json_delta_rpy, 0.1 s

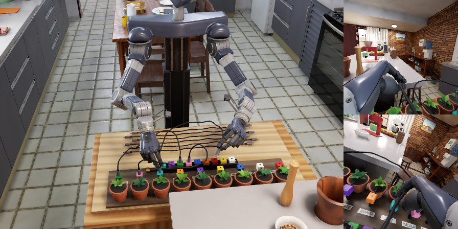R 742 -158 147, 21 27 -94, 97 -12 19, 0, tips 16 37 124, 23 49 125, 7 53 126, -10 42 58, -22 41 52. L 779 83 251, 38 -71 -59, -88 -9 -46, 0, tips 15 -38 126, 23 -49 125, 6 -56 126, -10 -42 59, -21 -41 54. Base. Camera 1816 -194 1125, -82 7 -56, 9 100 -2

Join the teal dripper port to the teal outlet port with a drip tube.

{"right": {"position": {"x": 0.4, "y": 0.7, "z": -2.0}}}
